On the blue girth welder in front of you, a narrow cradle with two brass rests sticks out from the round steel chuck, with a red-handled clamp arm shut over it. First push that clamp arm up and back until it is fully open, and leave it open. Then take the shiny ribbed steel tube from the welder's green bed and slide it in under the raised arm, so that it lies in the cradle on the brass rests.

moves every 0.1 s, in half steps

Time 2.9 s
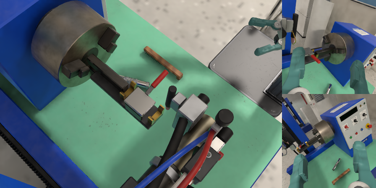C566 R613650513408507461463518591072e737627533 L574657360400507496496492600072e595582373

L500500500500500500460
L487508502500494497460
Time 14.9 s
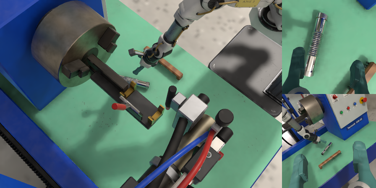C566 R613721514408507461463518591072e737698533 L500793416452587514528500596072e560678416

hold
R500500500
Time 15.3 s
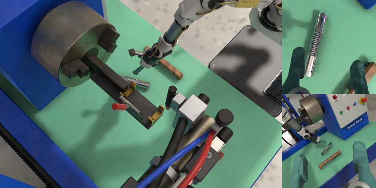C566 R613721514408507461463518591072e737699533 L501793416452587514528500596072e560678416

L490518493500502500486
L478540485
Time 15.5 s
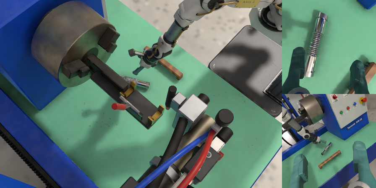C566 R613721514408507461463518591072e737699533 L500794416452587514528500596072e559680415

L467560477
L461570474e504598476
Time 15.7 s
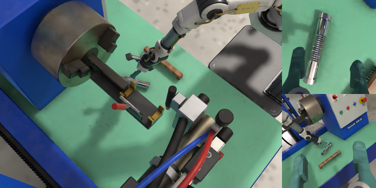C566 R613721514408507461463518591072e737699533 L497801414453587514529500596072e559687410

L468572475e506600505
L478570485e511598524
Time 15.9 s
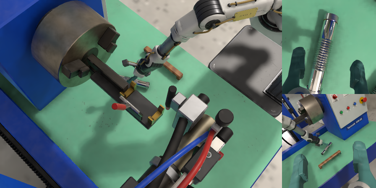C566 R613721514408507462463518591072e737699533 L493809412453587515529500596072e560698411

L488562492e516588521
L496556499
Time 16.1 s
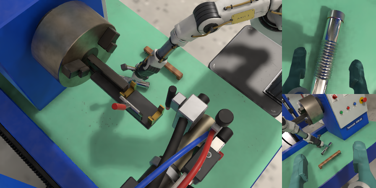C566 R613721514408507462463518591072e737699533 L492815411453587514529500596060e561707413

L499546501
L500534500
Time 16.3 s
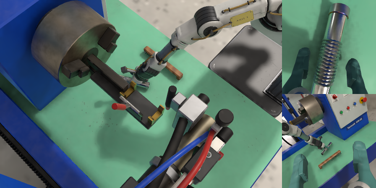C566 R613721514408507462463518591072e737699533 L492821411453587514529500596058e564714415

L500518500
hold
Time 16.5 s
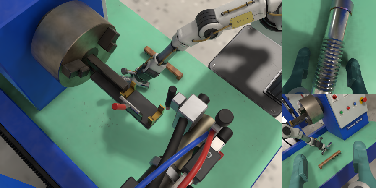C566 R613721514408507462463518591072e737699533 L492823411453587514529500596058e565718415

hold
hold
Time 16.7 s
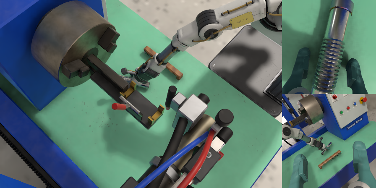C566 R613721514408507461463518591072e737699533 L492823411453587514529500596058e565718415

L500498500501500501464
hold
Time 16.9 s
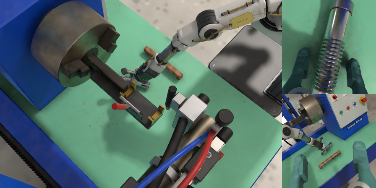C566 R613721514408507462463518591072e737699533 L492823411452587514529500596058e566718415

hold
hold
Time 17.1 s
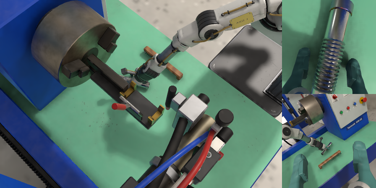C566 R613721514408507461463518591072e737699533 L491823411452587515529500596058e566718415

hold
hold
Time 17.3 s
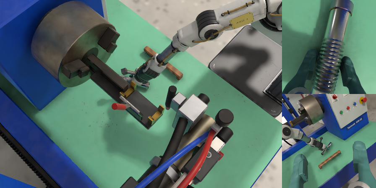C566 R613721514408507461463518591072e737699533 L492823411452587515529500596033e566718415

hold
hold
L501494499
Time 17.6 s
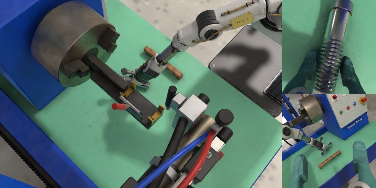C566 R613721514408507461463518591072e737699533 L492823411452587515529500596033e566718415

L501470499
L503444497499498501500
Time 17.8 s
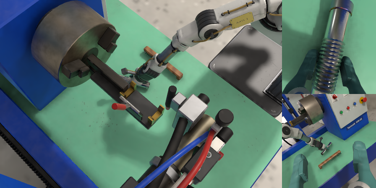C566 R613722514408507461463518591072e737699533 L492821411452587515529500596033e564715414

L513434495502490504500e474406467
L524440492504484504500e482412472
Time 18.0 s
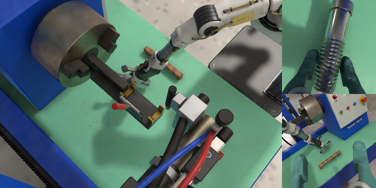C566 R613721514408507461463518591072e737699533 L492815410450586513526500597033e561705411

L534448491506480503500e483424509
L542452485506472505500e484430551
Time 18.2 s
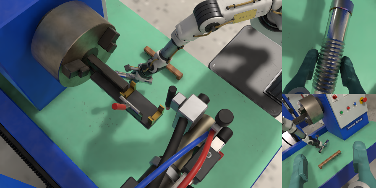C566 R613721514408507461463518591072e737699533 L496810409449585512519498598033e560697411

L545450476505464510500e488440563
Re500500500 L544450470505460513500e494448553
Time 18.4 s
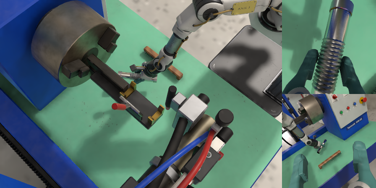C566 R613722514408507462463518591072e737699533 L500805407445583507507497600033e559691418

L544452470505462513500e500452538
L546454472506462511500
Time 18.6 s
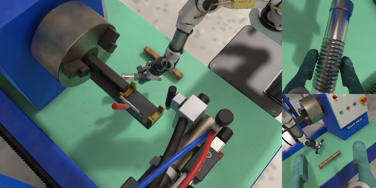C566 R613721514408507461463518591072e737699533 L506799403440580499490494599033e559683423

L546452472506460511500
L543450472506460511500
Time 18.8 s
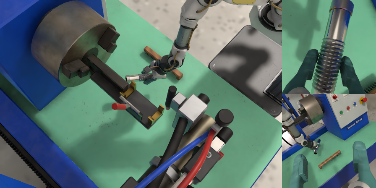C566 R613722514408507461463518591072e737699533 L510796401438578494480492598033e559681424

L537448472506462511500
L535446472506462511500
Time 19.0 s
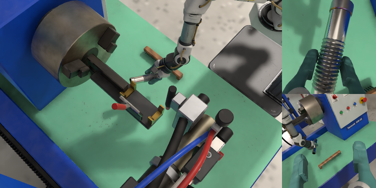C566 R613722514408507461463518591072e737699533 L514791399437576487467489594033e560677426

L532446472506460511500
L526444472506460511500
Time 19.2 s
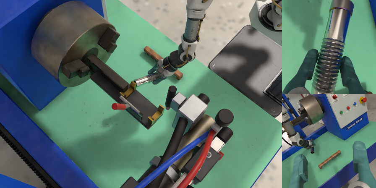C566 R613721514408507461463518591072e737699533 L517786396436574480455485588033e561672428

L523442472506460511500e516452504
L520440470506462511500
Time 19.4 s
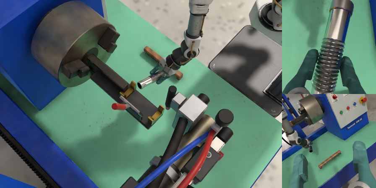C566 R613722514408507461463518591072e737699533 L519780393437572472444482581033e562667428

L518438470506462511500
L512436470506462511500
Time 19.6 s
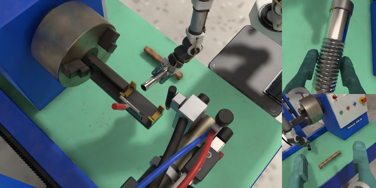C566 R613721514408507461463518591072e737699533 L521774390438571466434477572033e564662429

L511436471506462511500
L508434471506460511500
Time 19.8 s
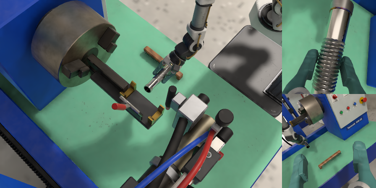C566 R613721514408507461463518591072e737699533 L522767387441569459426473562033e567657430

L505434472506460511500
L505434472506462511500e529458513
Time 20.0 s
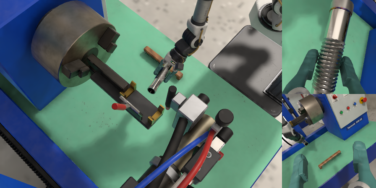C566 R613721514408507461463518591072e737699533 L523761384445568453419469550033e570653432

L503432470506462511500e530462515
L505432469505462510500e532468525
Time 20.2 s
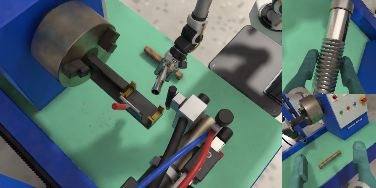C566 R613721514408507461463518591072e737699533 L523754381449567447414465538033e573648433

L506434470505462510500
L508434471505462510500
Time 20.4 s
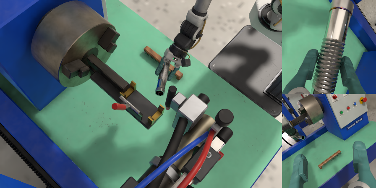C566 R613722514408507461463518591072e737699533 L524748378454567442411461525033e576645436

L508438471505462510500e522504573
L506446473505464510500e513552617
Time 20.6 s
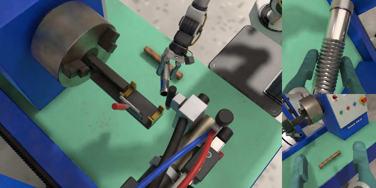C566 R613721514408507462463518591072e737699533 L525741375460567437410458512033e579645442

L502444474505468510500e509610651
L495436479503470514500e509630633
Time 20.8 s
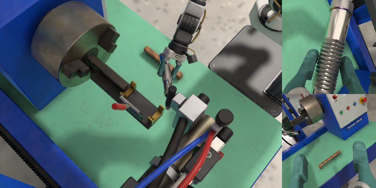C566 R613721514408507462463518591072e737699533 L525737373465568435411455501033e579654457

L501432473502464513500
L498438468503462511500
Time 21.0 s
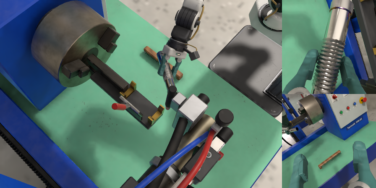C566 R613722514408507462463518591072e737699533 L525730370471567432414451489033e580666466

L496446460505462510500
L493452455506462511500
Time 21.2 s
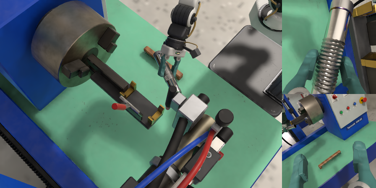C566 R613722514408507462463518591072e737699533 L525724366478567429418448476033e578672467

L489456451506462511500
L486462448506462511500
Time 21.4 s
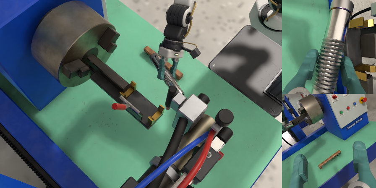C566 R613722514408507462463518591072e737699533 L524720362486568428424446464033e574675464

L483466445506462511500e460502443
L482468447506464511500e464486436
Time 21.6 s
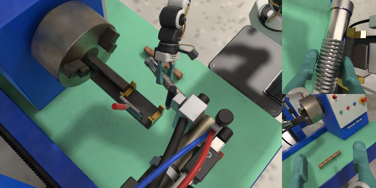C566 R613722514408507462463518591072e737699533 L522716356493570428432445452033e570676458

L483468451505468510500e470482436
L489476465503478508500e480488454
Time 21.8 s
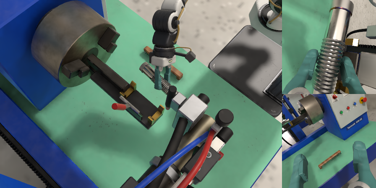C566 R613722514408507461463518591072e737699533 L520713351500571429440443444033e566674451

L497486483502490504500e491494478
Le498498496
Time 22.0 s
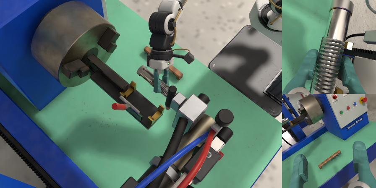C566 R613721514408507461463518591072e737699533 L519712349502571430444443440033e565674448

hold
hold
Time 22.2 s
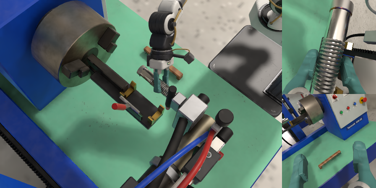C566 R613722514408507461463518591072e737699533 L519712349502571430444443441033e565674448

L487496482e492494476
L472494465e484490452
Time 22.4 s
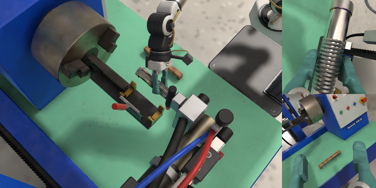C566 R613722514408507461463518591072e737699533 L517712346502571430443443440033e565673446

L463498454e484486438
L462502456499500501500e487484435
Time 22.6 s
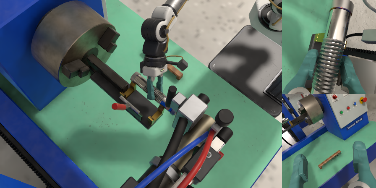C566 R613722514408507461463518591072e737699533 L513712342503571430443443440033e563672440

L468508464e490494447
L477512475e493494458
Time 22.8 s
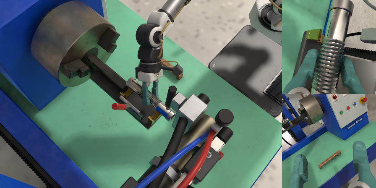C566 R613721514408507461463518591072e737699533 L510714338503571430444443440033e562671434

L485520483e496498472
L493522490
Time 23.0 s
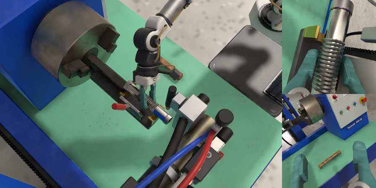C566 R613721514408507461463518591072e737699533 L508716336502571430444443440033e561671430

L497524494
L499522499
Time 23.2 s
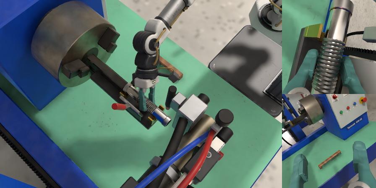C566 R613722514408507461463518591072e737699533 L508719336502571430444443441033e561672429

L499520501
L499516501
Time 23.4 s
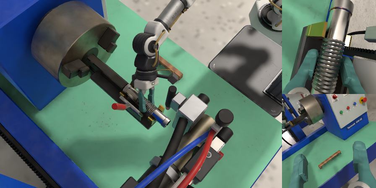C566 R613721514408507461463518591072e737699533 L507721336502571429444442441033e560674429

L500508503
hold
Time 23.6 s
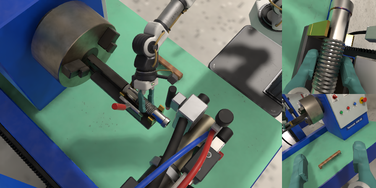C566 R613721514408507461463518591072e737699533 L507722336502571429444442441033e560674429

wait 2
L501500499500500500510
L501500499500500500506
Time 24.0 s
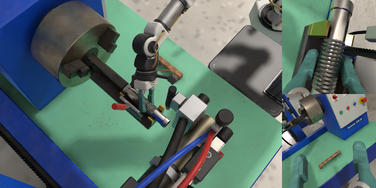C566 R613721514408507461463518591072e737699533 L507722336502571429444442441033e560674429

hold
hold
